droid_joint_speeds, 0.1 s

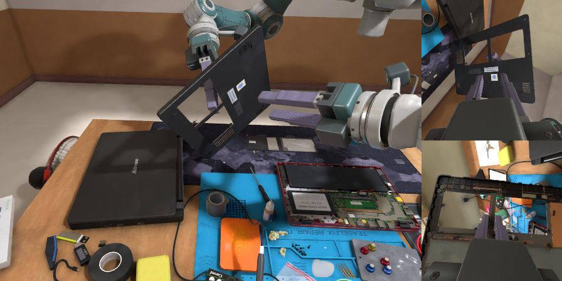R joints 7 22 3 100 69 -76 54, 386 -132 265, 42 71 -57, -58 -27 -77, 11. L joints 34 29 -43 78 113 -61 39, 367 -8 309, 3 -96 -29, 52 -23 82, 32. Torso joints 699. Camera 702 230 524, -53 -62 -58, -77 64 2

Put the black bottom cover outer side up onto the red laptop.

[-0.23, -0.24, 0.16, 0.04, 0.59, 0.01, -0.17, 1.00, -0.12, -0.25, 0.12, -0.38, 0.24, -0.07, -0.28, 0.60, 0.000]
